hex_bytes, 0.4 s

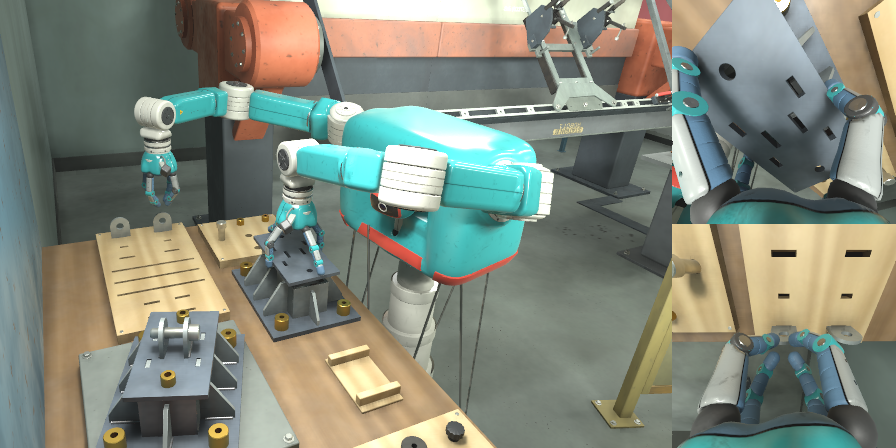R -392 525 1189, 0 100 0, -95 0 31, 19, tips 0 -16 123, 16 0 123, 0 16 123, -16 0 123. L -49 532 963, -1 100 0, -81 -1 -58, 102, tips 0 60 123, 95 0 109, 0 -56 123, -101 0 103. Base. Camera 616, 3 43 90, 100 -7 0

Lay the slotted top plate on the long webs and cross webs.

800800800800800800DA38008008008008008008008008008008008007FD7F48368008008004F2800800800800800800800800800800800800800800800
